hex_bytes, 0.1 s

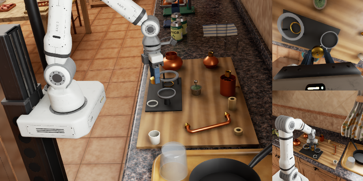R 5 660 1243, 0 100 0, 29 0 -96, 41. Camera 784, -6 50 87, 99 11 0

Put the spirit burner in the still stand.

8C471680C8037F9866ACD
